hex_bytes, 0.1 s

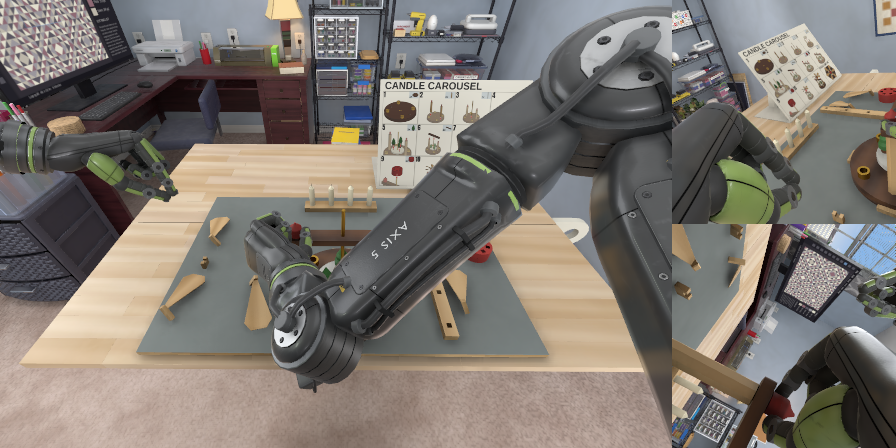R -64 314 331, 27 24 93, -96 4 27, 6, tips 15 33 124, 16 63 125, 6 45 63, -10 43 56, -22 42 51. L -263 262 368, 56 83 -2, -59 38 -71, 0, tips 15 -40 123, 18 -51 126, 7 -44 68, -10 -41 60, -22 -40 55. Base. Head 0 42. Camera 500, 0 67 74, 100 0 0

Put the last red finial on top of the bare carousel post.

800800800800800800FFF7FF7C080D80083380D800800800800800800800800800800800800800800800FFF800800800800800800800800800800800800800800800800800800800800
